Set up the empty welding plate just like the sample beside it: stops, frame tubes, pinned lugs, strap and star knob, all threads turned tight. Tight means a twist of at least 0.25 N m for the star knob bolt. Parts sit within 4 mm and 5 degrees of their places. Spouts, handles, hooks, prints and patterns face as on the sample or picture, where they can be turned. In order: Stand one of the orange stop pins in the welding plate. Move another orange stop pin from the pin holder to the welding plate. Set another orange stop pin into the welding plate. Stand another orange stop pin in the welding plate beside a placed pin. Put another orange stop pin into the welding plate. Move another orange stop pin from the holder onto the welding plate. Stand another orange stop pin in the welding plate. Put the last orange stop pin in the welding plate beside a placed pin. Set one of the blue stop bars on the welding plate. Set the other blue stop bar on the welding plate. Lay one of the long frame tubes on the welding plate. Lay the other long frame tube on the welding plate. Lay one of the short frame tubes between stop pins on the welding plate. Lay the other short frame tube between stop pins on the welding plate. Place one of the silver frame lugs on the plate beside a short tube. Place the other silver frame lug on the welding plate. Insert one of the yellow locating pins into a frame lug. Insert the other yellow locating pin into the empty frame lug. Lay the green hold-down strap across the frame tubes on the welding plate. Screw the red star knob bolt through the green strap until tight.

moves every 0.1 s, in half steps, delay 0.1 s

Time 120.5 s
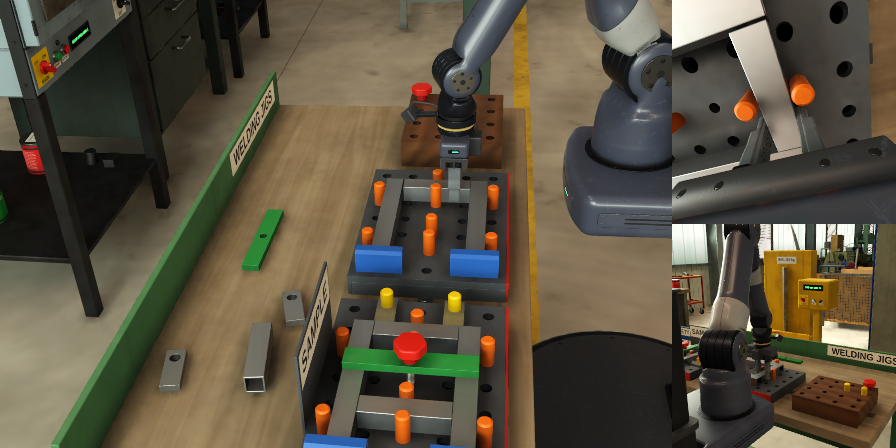C533 R539698576500600501517500599030e577564582

R501502503500500500505
hold
hold
R500488500
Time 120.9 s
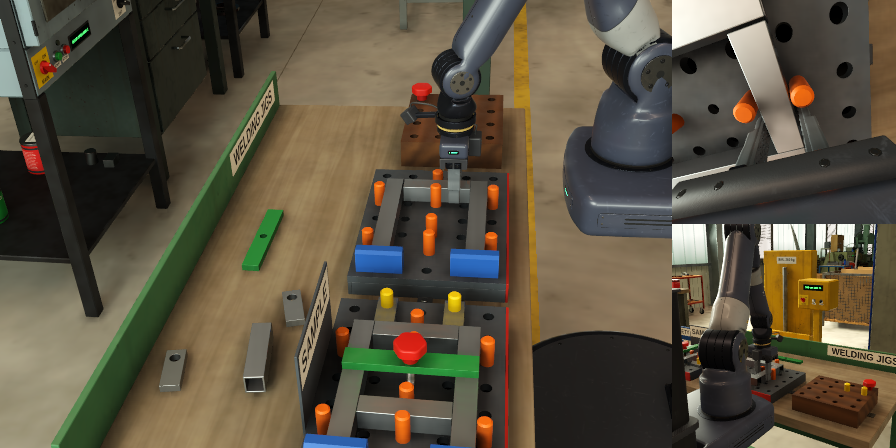C533 R539699576500600501517500599035e577564582

R502472501
R502450501
R502428501
R503428499
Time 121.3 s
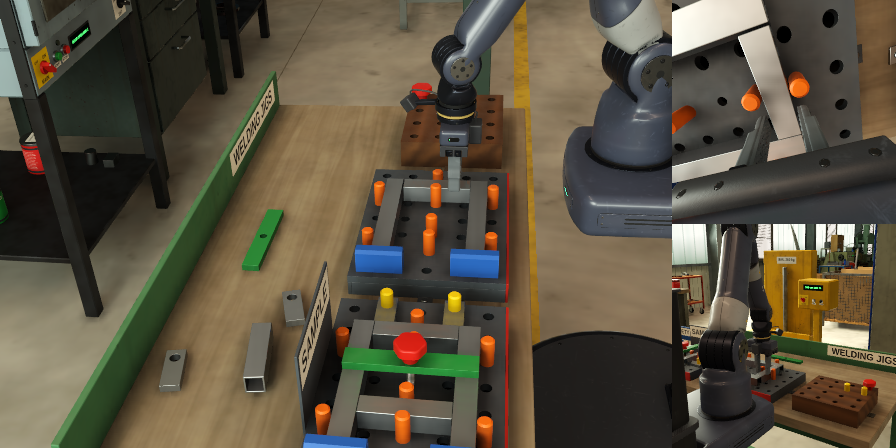C533 R539688576500600501517500599035e587559584

R503442499
R502466501
hold
hold
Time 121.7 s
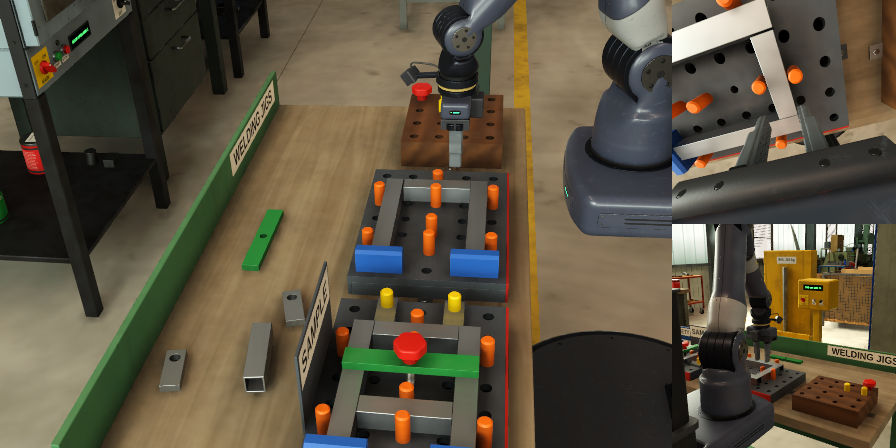C533 R539680576500600501517499599035e594556585

hold
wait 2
B501505500
B502514500
B503525500
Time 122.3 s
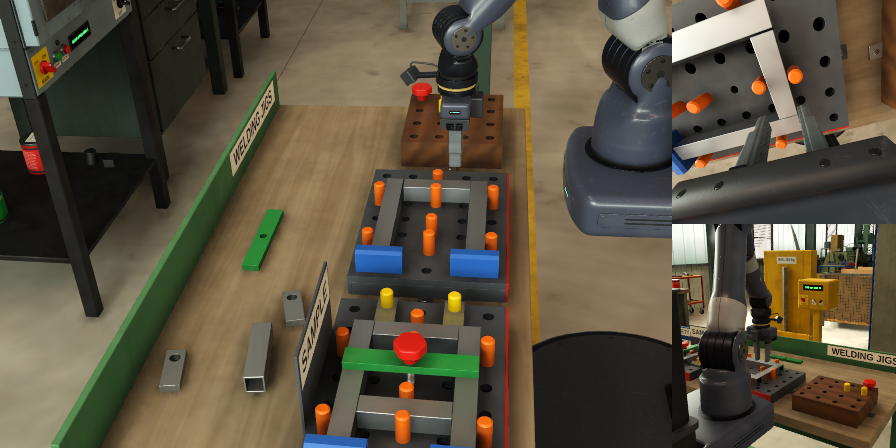C533 R539680576500600500517500599035e594557584

R499498497 B505535500
B506543500
B507551500
B508556500
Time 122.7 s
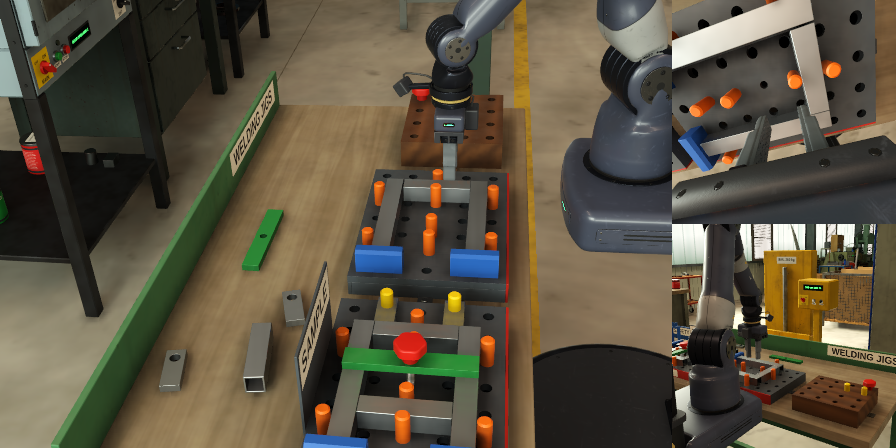C533 R533680559500600500517500599035e588556564

B509561500
B509564500
B510566500
B510565500
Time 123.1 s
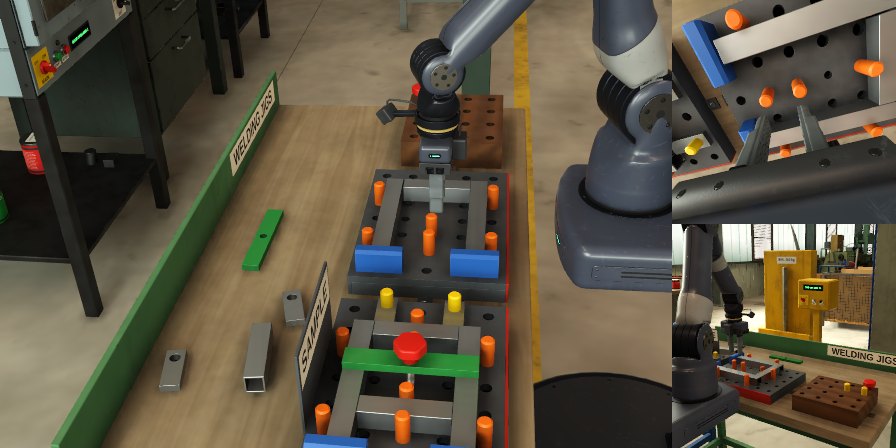C533 R525680532500600501517499599035e579556537

B509564500
B508562500
R502500501 B508556500
B507549500
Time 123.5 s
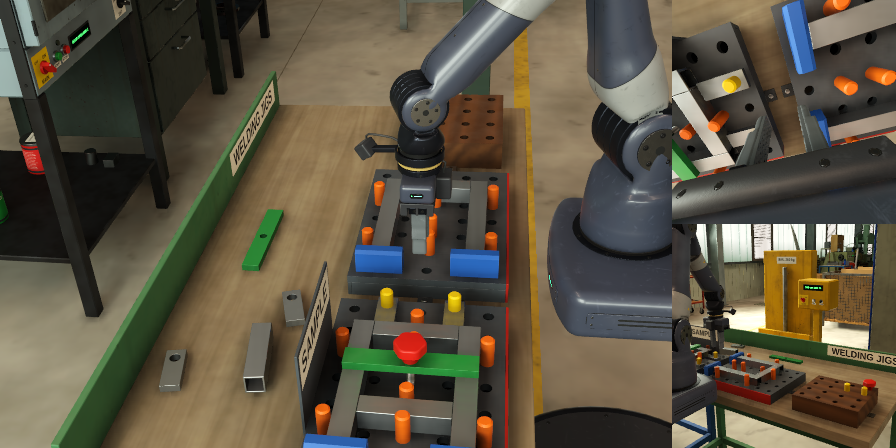C533 R517680505500600501517499599035e571556511

B506541500
B505533500
B503523500
B502513500
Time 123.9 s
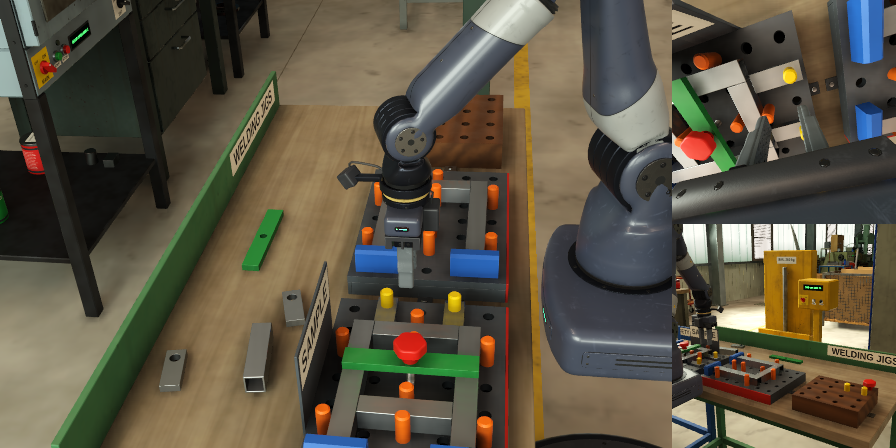C533 R511680489500600501517499599035e566556497

hold
hold
hold
hold
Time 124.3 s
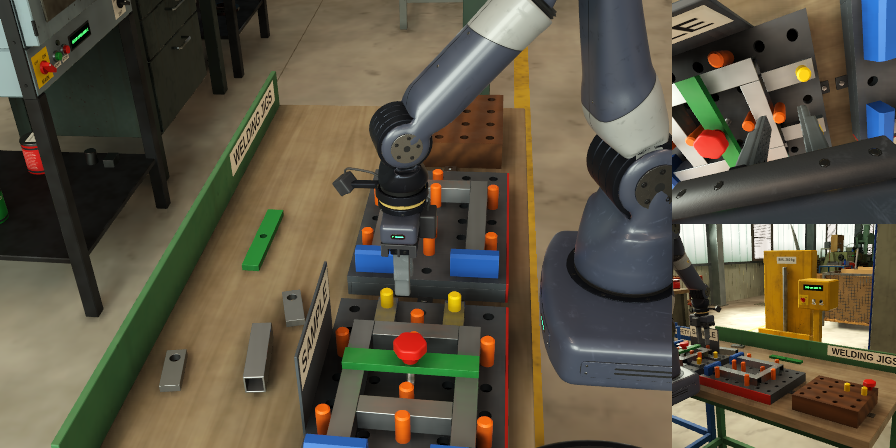C533 R511680488500600501517500599035e566556496

R498476499500502500511
R493452500500508500500
R472432496500522500500
R446426488500540500500
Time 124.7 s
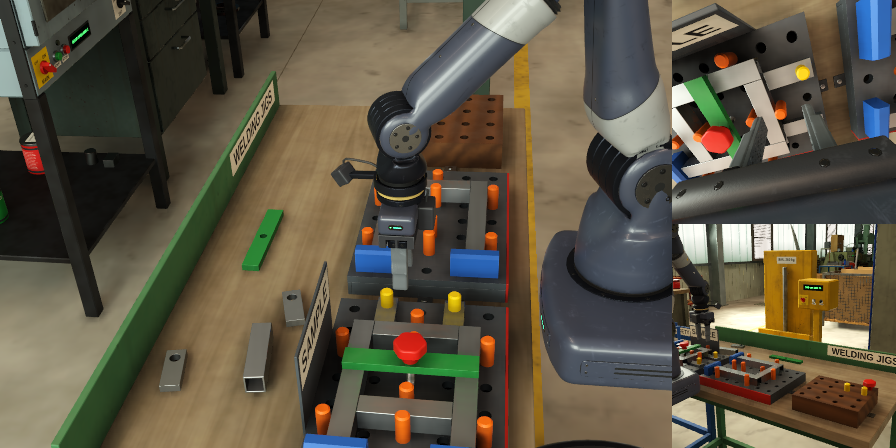C533 R509673487500600501521499598046e571555496

R427440480500556500500
R416462478500564500500
R412480478500566500500
R409492478499568502500
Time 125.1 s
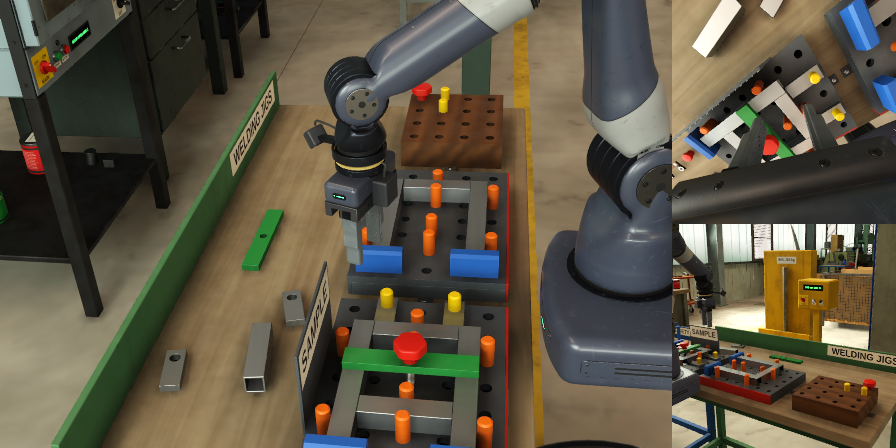C533 R492662483500600501560499580046e562558494

R410502477499568502500
R410510477499568502500
R413528479500566500500
R418548479500562500500
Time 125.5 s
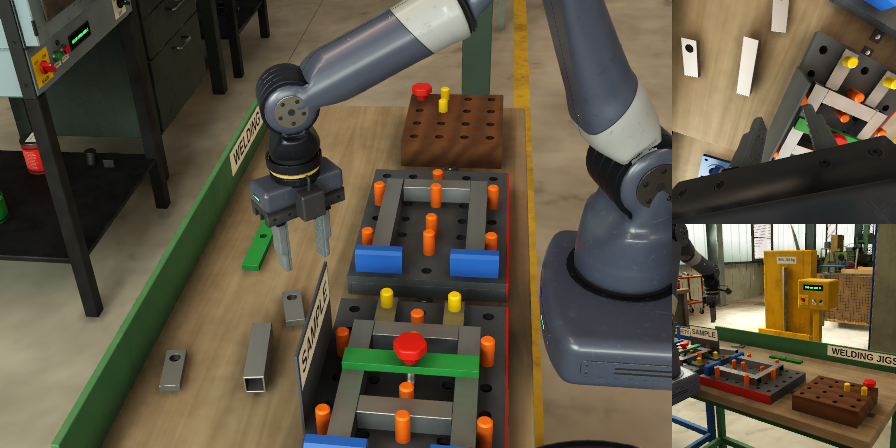C533 R475662478500600500589500545046e549564492

R430570483499552502500
R447588486499540502500
R467598492499526502500
R481600497501516503500
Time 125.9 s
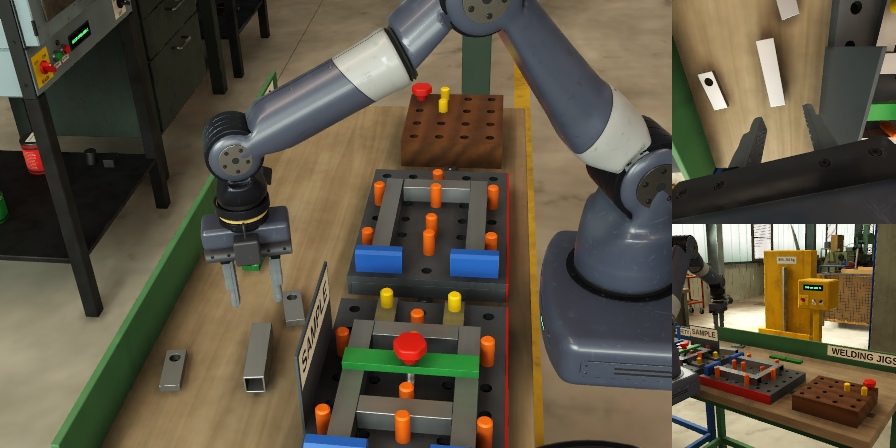C533 R458680474501600500600499505046e529580488

R493580500501508503500
R500554500
R502526501
hold
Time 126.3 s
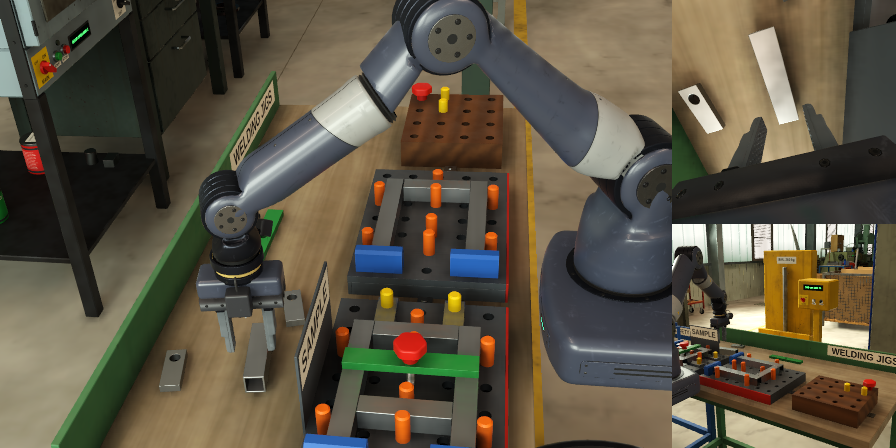C533 R456696473500600500600500499046e523586486

hold
hold
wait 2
R503496502
hold
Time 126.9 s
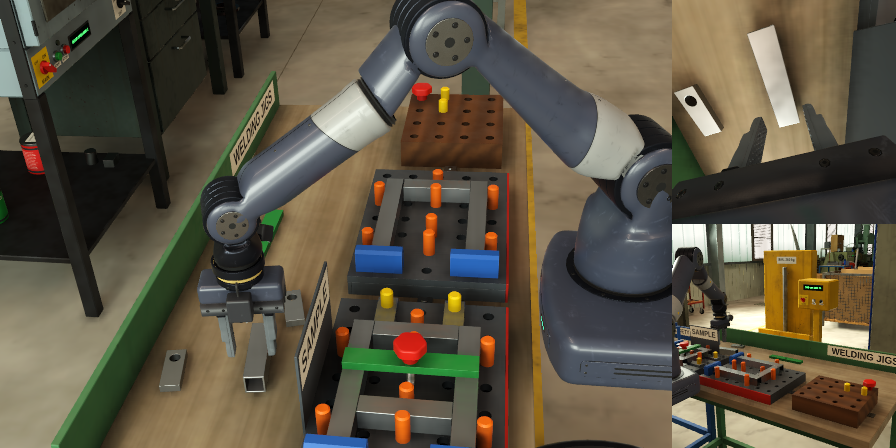C533 R456696473500600500600500500046e523586486

hold
hold
R503510502500502500500
R503524502500504500500
R502538501
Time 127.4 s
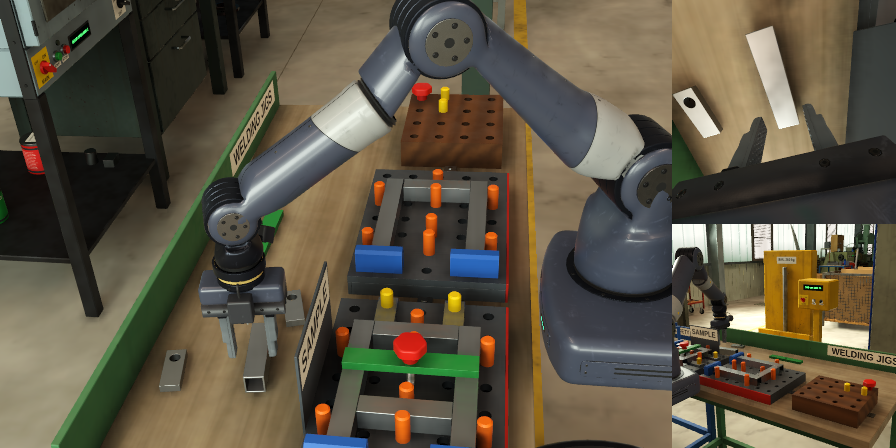C533 R457699474500600500600500498046e522587486

R502544501500502500500
R502538501
R503526502500502500474
R502514501
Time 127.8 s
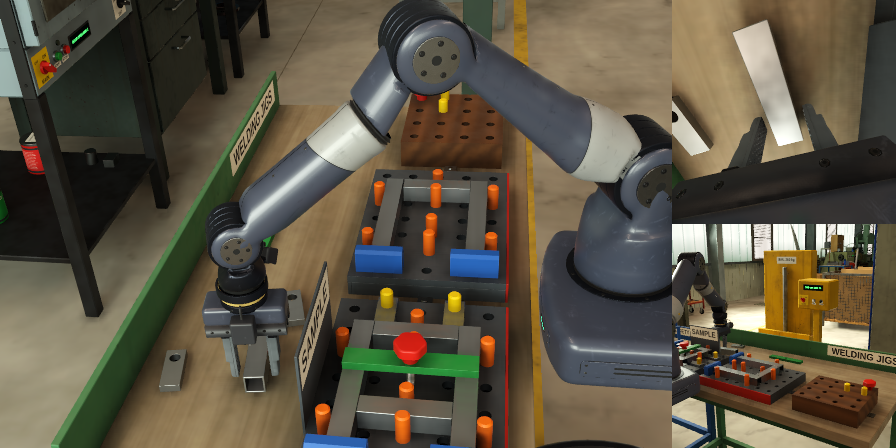C533 R457707474500600500600500497044e519591486

R502506501499500502500
hold
hold
hold
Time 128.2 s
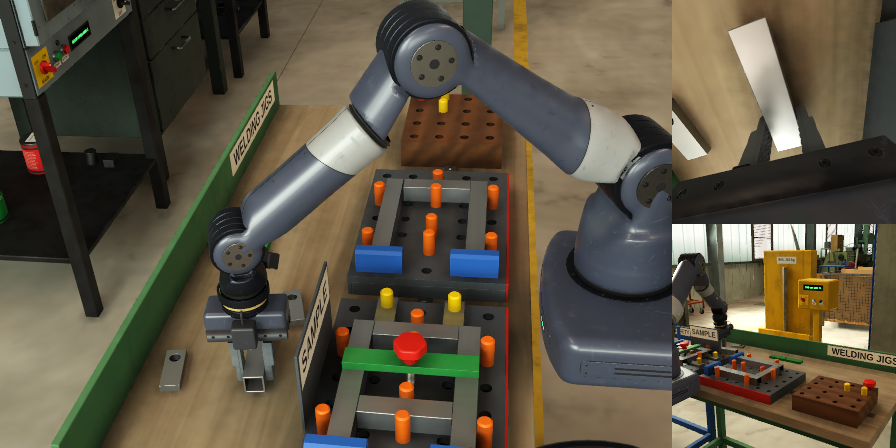C533 R457708474500600500600500497030e519592486

hold
R503478502
R503454502
R504422505500498500500
R506400506
R509390508500496500500
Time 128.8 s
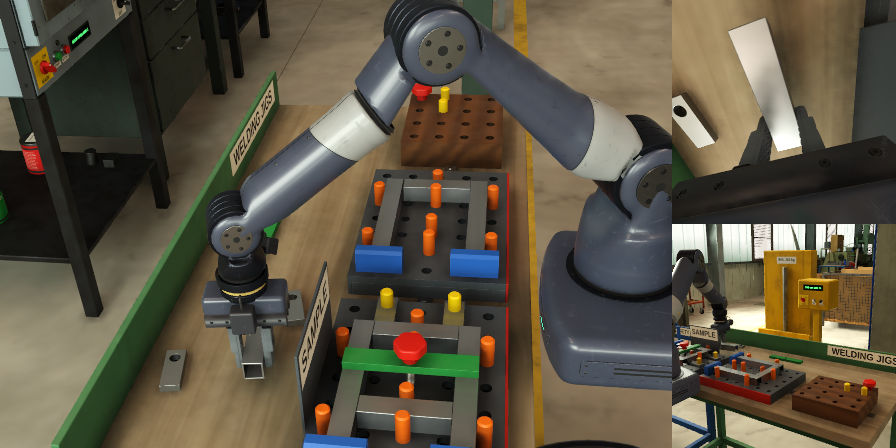C533 R457696474500600500600500498030e525584487

R514392512500494500500
R521394516500490500500
R526398522500486500500
R535402530501482498500
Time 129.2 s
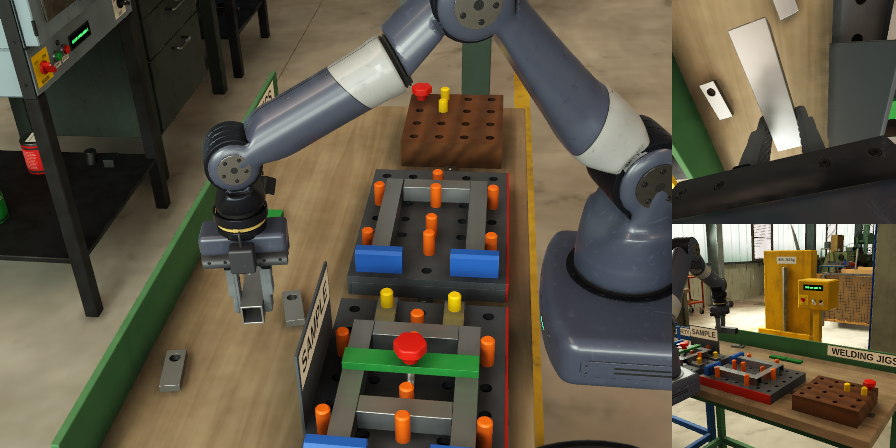C533 R460673477500600499600500504030e536573491

R547414538503476499500
R559434548502470501500
R568454557500466500500
R570476561500464500500
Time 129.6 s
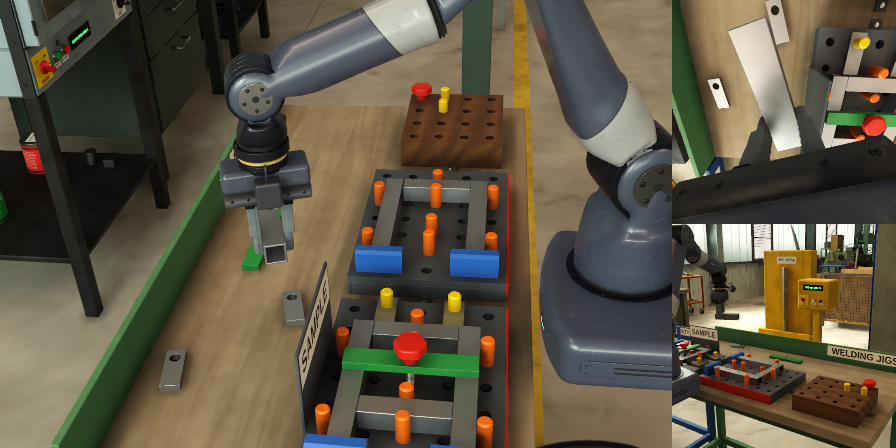C533 R471657486499600500597501523030e551563496

R569492560501464498500
R570498558501464498500
R570498558500464500500
R569498560500464500500
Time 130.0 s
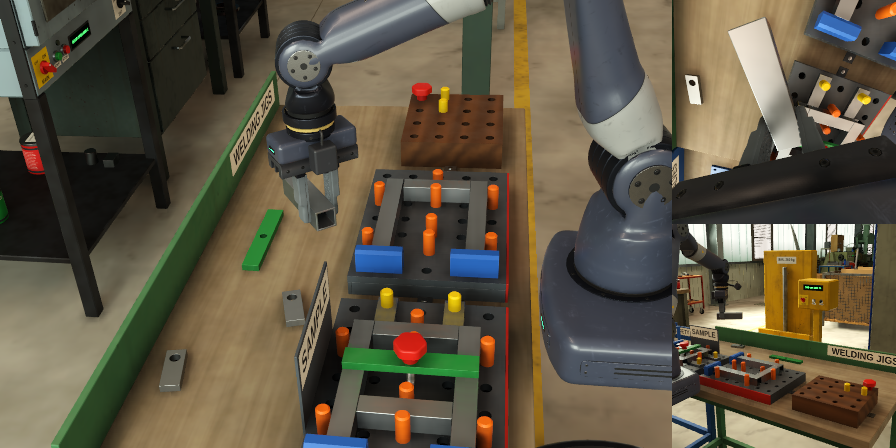C533 R486655499500600499587500549030e564557500

R570498561503464499500
R570498558502464501500
R568498557500464500500
R567498558501464498500
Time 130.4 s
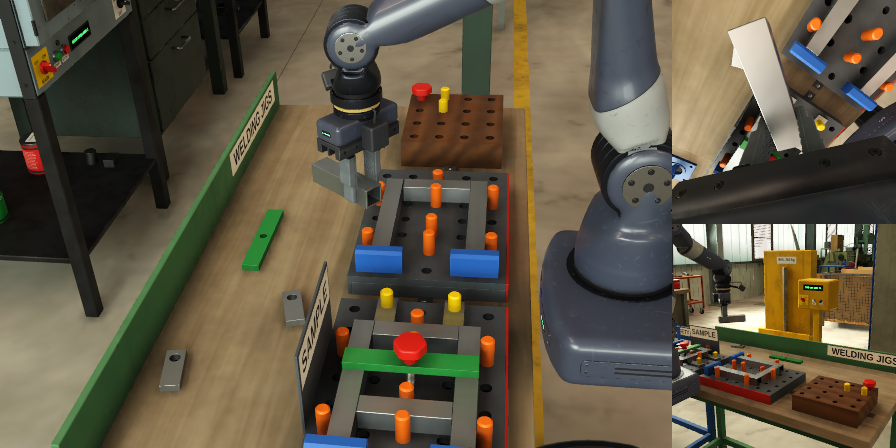C533 R501655512500600499570501571030e576554502

R569498560503462499500
R570500558502462501500
R568504557500464500500
R565518557500464500500
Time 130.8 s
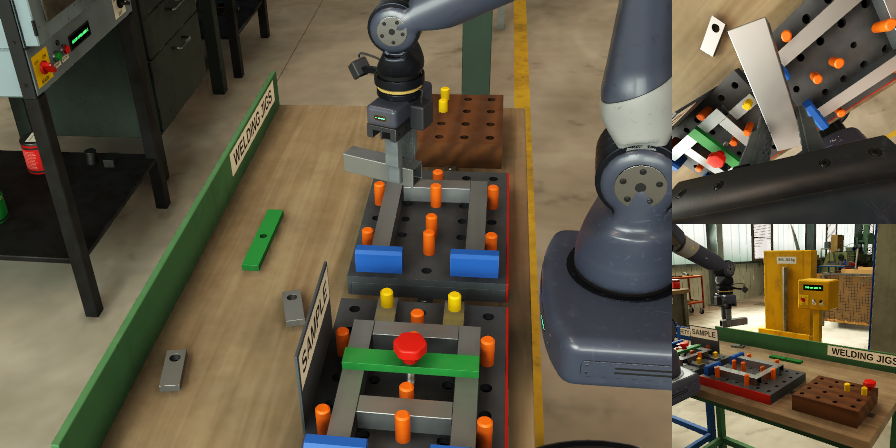C533 R514655523500600500550500586030e585553502

R565536557500464500500
R556560549501470498500
R546578540503474499500
R532592528502482501500
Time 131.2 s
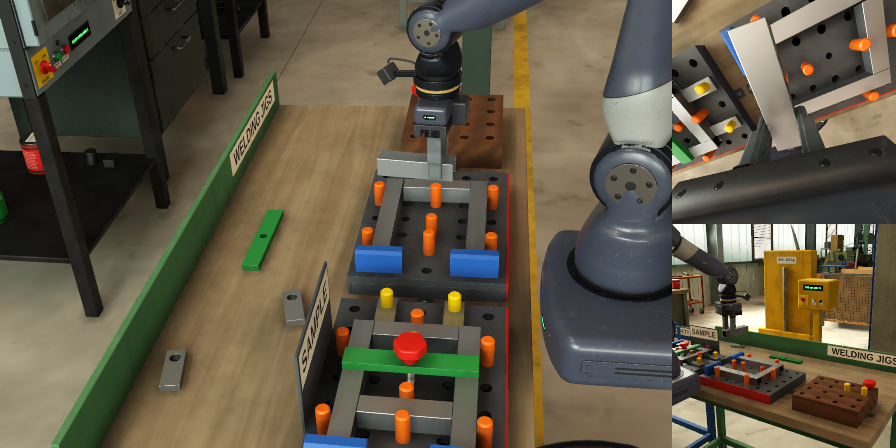C533 R529666536501600499525500597030e585553505

R520594518500490500500
R508574510500494500500
R502550504
R500524500
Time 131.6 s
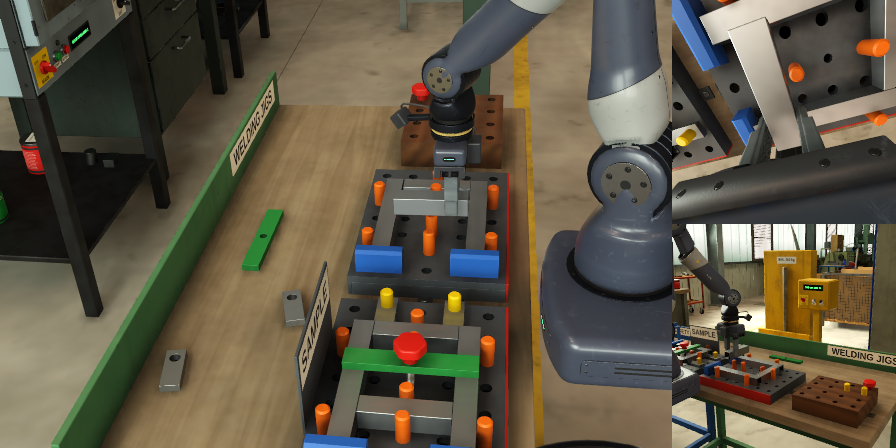C533 R533684539501600500517500599030e572556513

R501506498
hold
hold
hold
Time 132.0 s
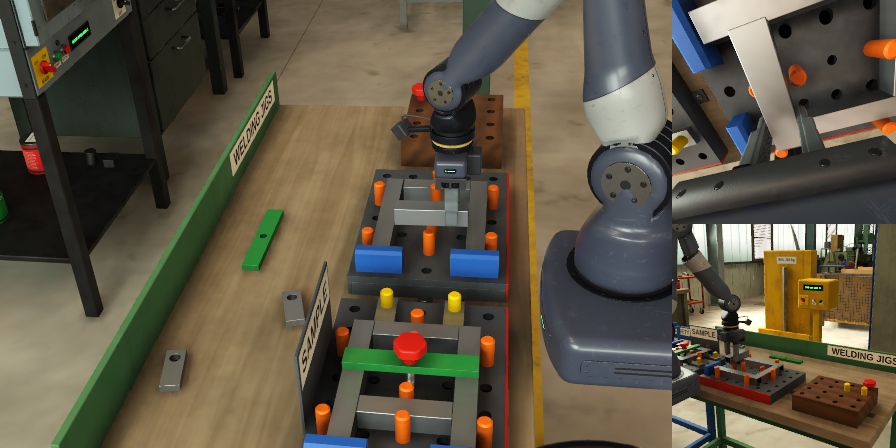C533 R533686539501600500517500599030e572556514

hold
R498498499
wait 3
R499508504501500503500
R498518506
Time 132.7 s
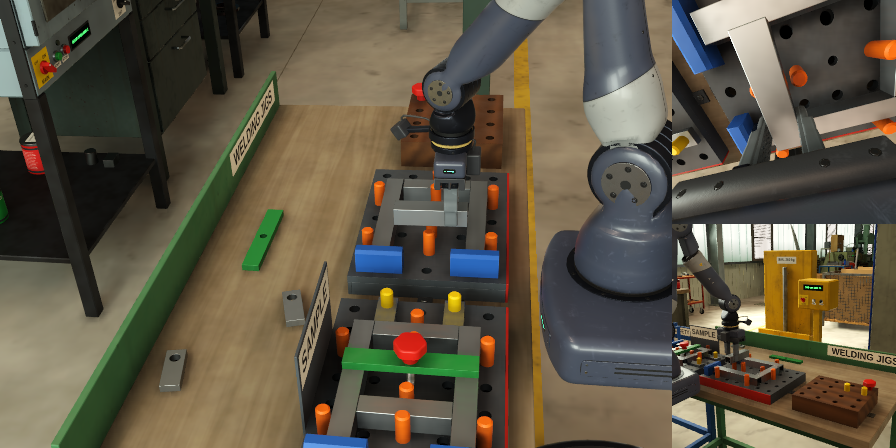C533 R533686539500600500517500599030e571556514

R499524504502500501500
R499526502
R499532502
R500536500
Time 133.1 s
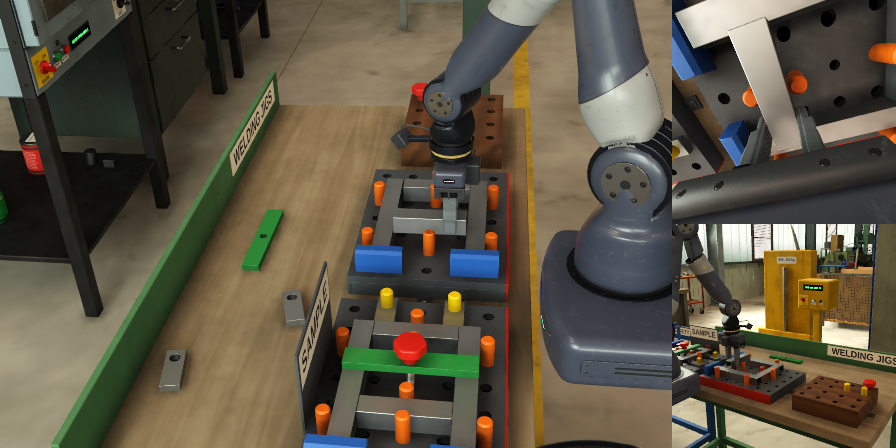C533 R533693540500600500517500599030e565559519

R500530500
R500518500
R502508501
hold
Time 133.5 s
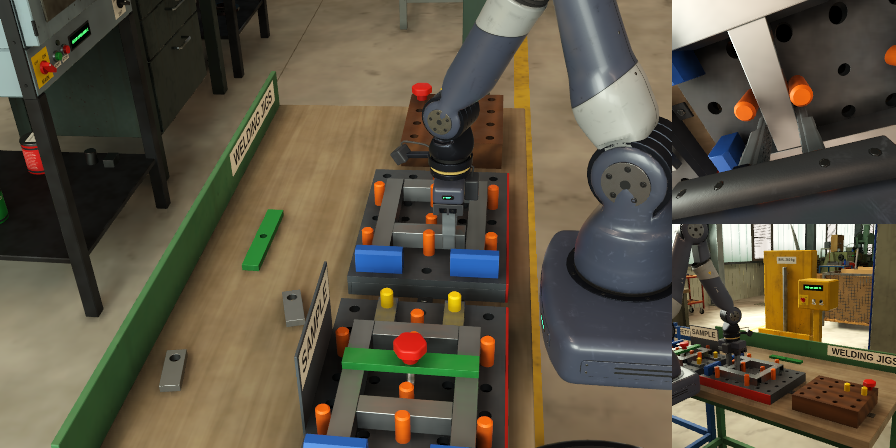C533 R533698540500600500517500599030e560561522

hold
R500502500500500500510
R501502498500500500505
hold
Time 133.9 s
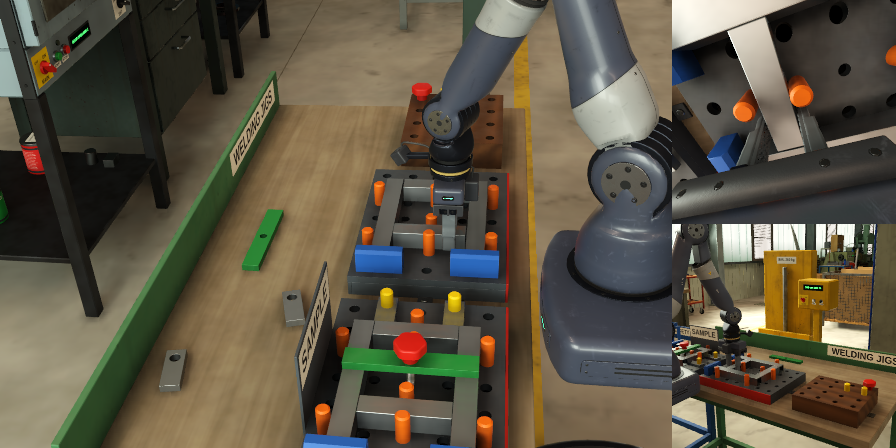C533 R533699540500600500517500599037e560561522

R502500501
R502488501500500500511
R500468500
R497452498500502500500
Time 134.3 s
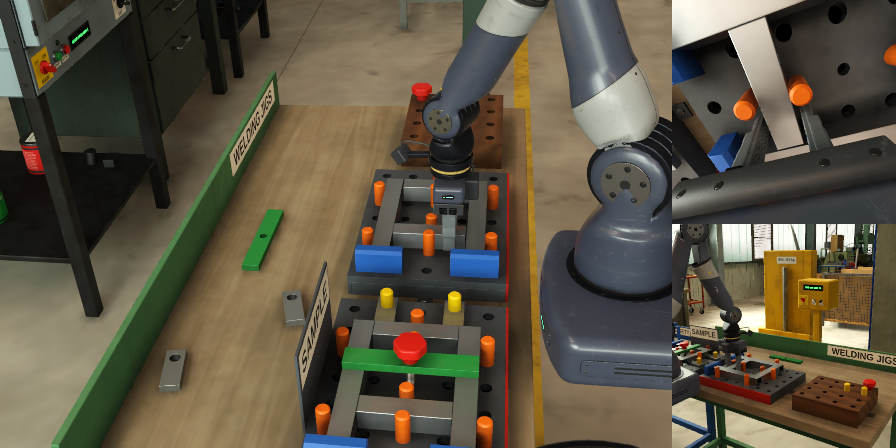C533 R533697540500600500517500599044e561561521

R488446492500506500500
R467450481499512502500
R439462465501522503500
R420478454502530501500
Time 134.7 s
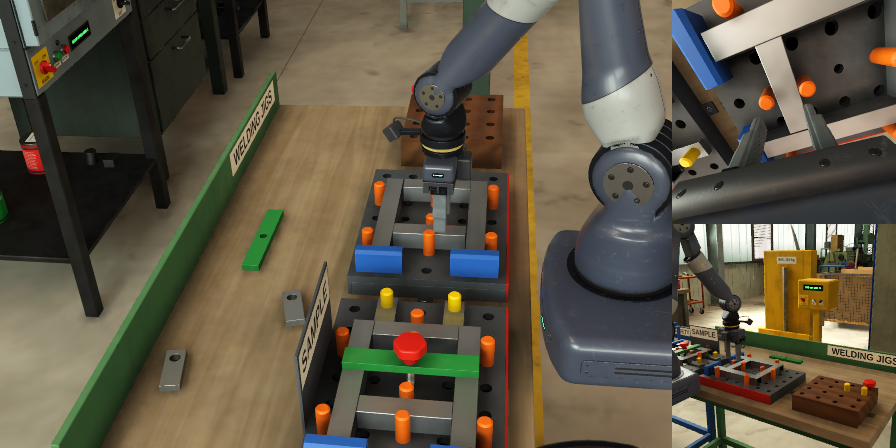C533 R527686537499600500524500597046e569557514

R412488452499532502500
R410494451499532502500
R410496451499534502500
R409498449499534502500
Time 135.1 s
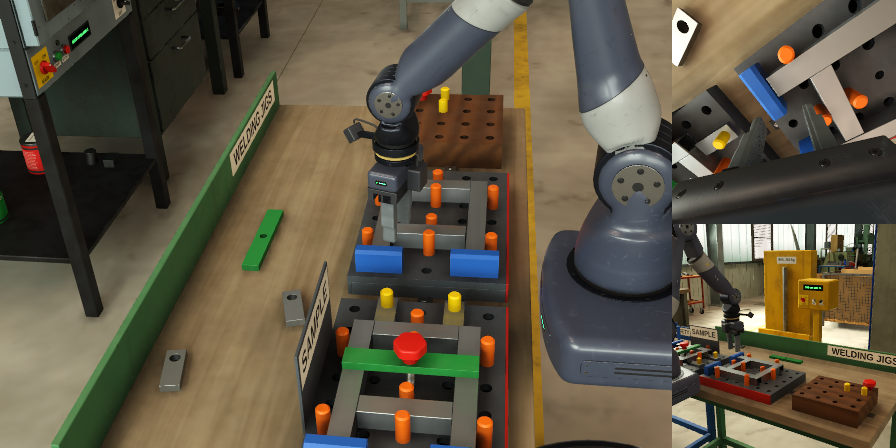C533 R505683524499600501550500587046e559559509

R410498451498534503500
R410500451498534503500
R410500451498532503500
R412498452499532504500
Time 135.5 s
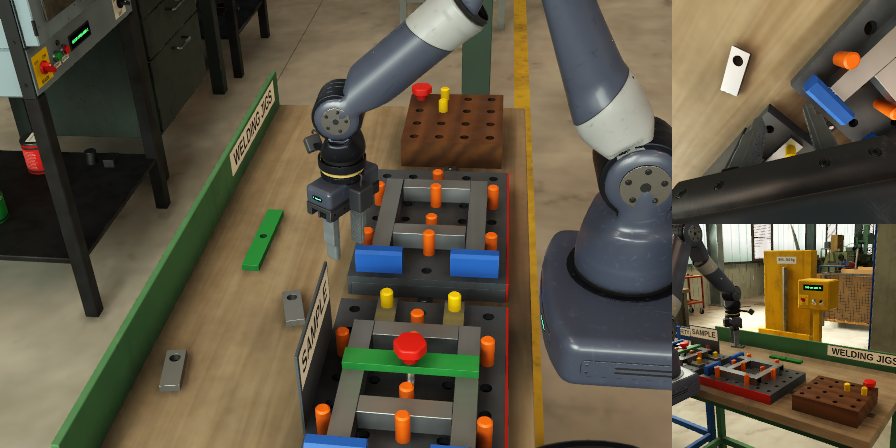C533 R485683513498600501570501572046e547565505

R412498452501534503500
R412498449499534502500
R412498449498532503500
R410498451498532503500
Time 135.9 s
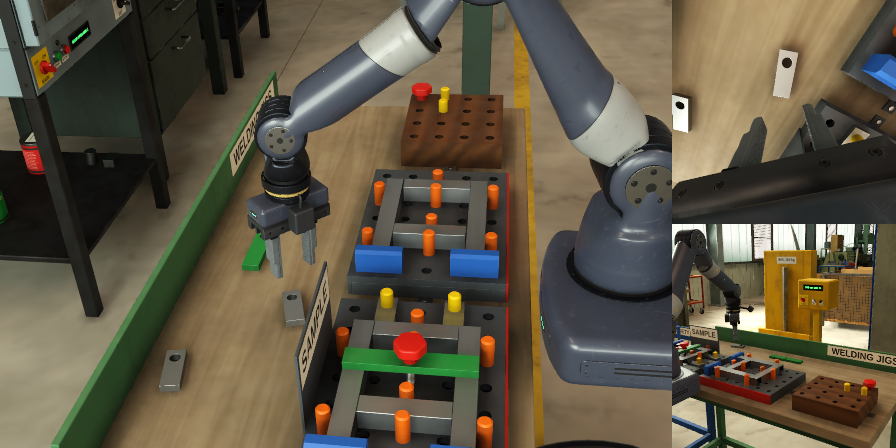C533 R468683503497600501584502554046e538570502

R410498451498534503500
R412500452498534503500
R410502451498532503500
R414510453498532503500
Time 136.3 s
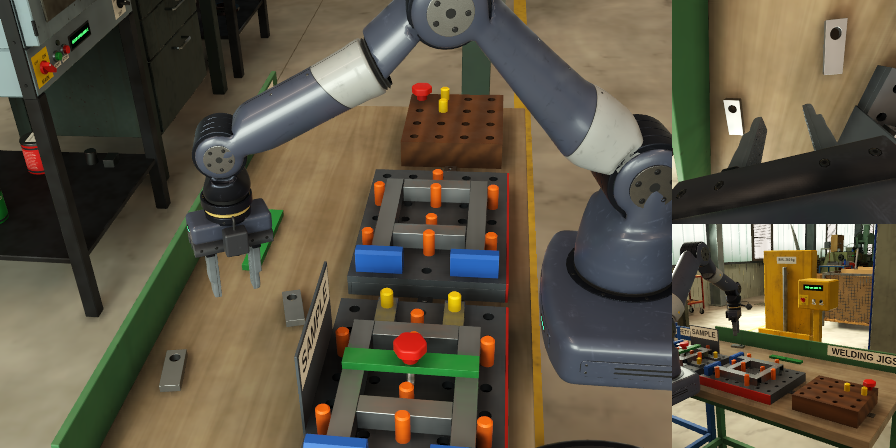C533 R448684492495600501595504531046e526581497

R415520454498532503500
R423536457498528503500
R433556463499524504500
R453560476501516503500
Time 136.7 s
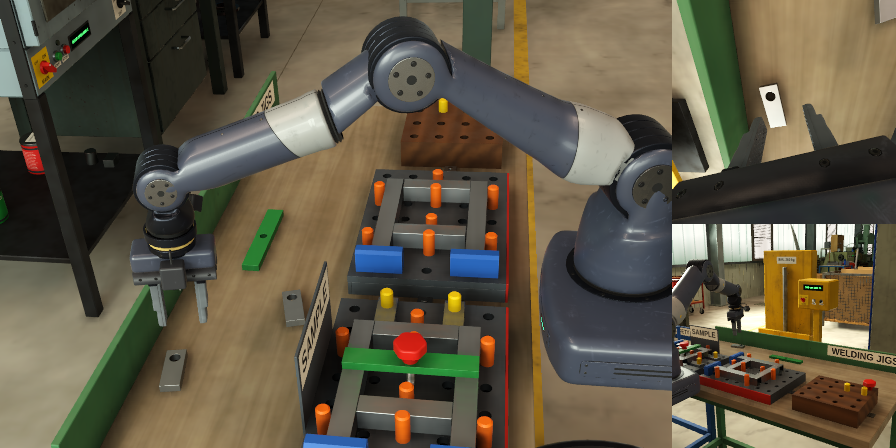C533 R430690482494600501599505509046e514598491

R479550488499508502500
R494532498
R499514502
hold
